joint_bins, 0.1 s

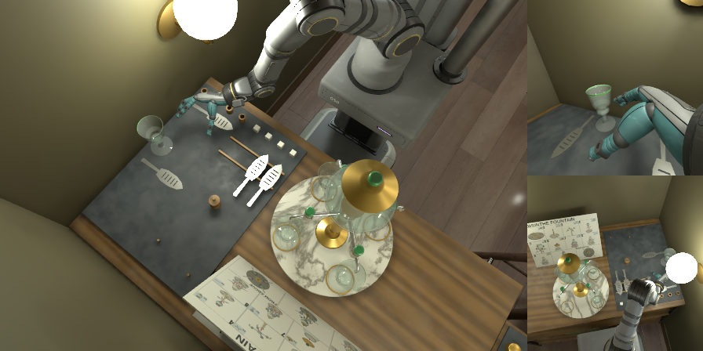R joints 29 48 -15 122 -4 -57 73, 451 -317 120, 82 0 -58, 9 -99 13, 81, tips 13 -11 103, 19 86 105, 5 89 105. Torso joints 585. Base. Camera 726 132 1044, -27 -21 -94, -60 80 0

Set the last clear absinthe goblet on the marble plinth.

121 129 131 123 155 132 119 253 128 128 128 128 128 128 128 128 128 128 128 128 128
